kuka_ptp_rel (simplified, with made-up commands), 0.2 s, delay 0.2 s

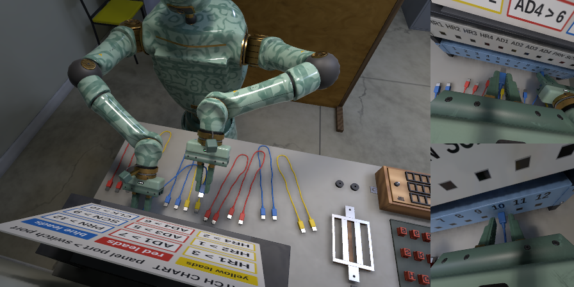R joints 118 6 -122 79 73 -65 -65, 709 -22 63, 76 -1 -65, -3 -100 -1, 27. L joints 135 37 -114 109 88 -75 -80, 635 163 186, 71 -1 -70, -1 -100 0, 14. Torso joints 214. Base. Camera 905 270 805, -55 -14 -82, -22 97 -2

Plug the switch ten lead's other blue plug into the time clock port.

R: PTP_REL {A1 5.88, A2 1.52, A3 0.79, A4 6.96, A5 4.63, A6 -3.33, A7 2.67}
L: PTP_REL {A1 -0.08, A2 -0.03, A3 -0.02, A4 -0.05, A5 -0.07, A6 0.05, A7 0.00}
L: GRIP(0.3)
